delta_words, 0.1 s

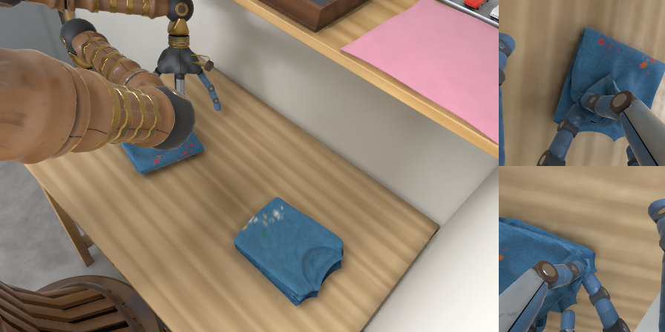R -320 866 827, 10 99 2, -18 0 98, 1, tips 0 -9 179, 115 0 177, 0 12 178, -116 0 177. L -140 868 904, 1 91 -41, 18 -41 -89, 0, tips 0 13 179, 116 0 177, -1 -8 179, -116 0 177. Base. Camera 1756, 7 78 62, 100 -8 0

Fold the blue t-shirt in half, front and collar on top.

R right 7 up 7 near 9 tipnear 1 close 1t500510495i500500500m500487493r500500500 L right 7 up 7 near 9 tipaway 0 close 1t500490495i500500499m501516490r500500500 B500500500
